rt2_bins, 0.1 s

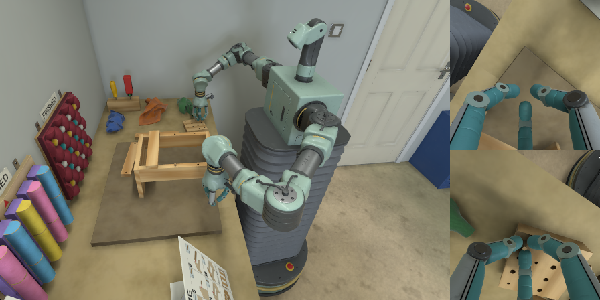R 329 -524 46, 0 0 -100, 7 100 0, 10, tips 0 -12 147, 11 6 147, -12 7 147. L 400 220 164, 0 0 -100, 43 90 0, 18, tips 0 17 147, 14 -9 147, -15 -8 147. Base. Camera 555 828 900, -22 -75 -63, -97 24 6

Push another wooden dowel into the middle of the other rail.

0 128 128 128 128 128 128 255 128 129 128 127 127 128 129 128 128 128 128 128 128 128 128 223 128 128 128 128 128 128 128 128 128 128 128 128
